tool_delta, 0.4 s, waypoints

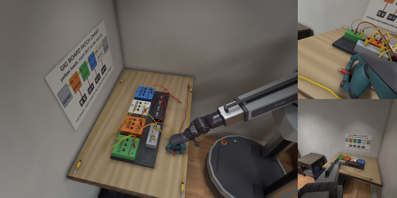R 129 899 439, -7 94 -33, -98 0 21, 0, tips 20 37 102, 23 59 103, 7 32 71, -8 28 66, -17 31 57. Base. Camera 902, -1 72 69, 100 1 0

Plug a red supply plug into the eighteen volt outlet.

R500500504500500500505t498491503i497508502m500502509r500500503l499501505
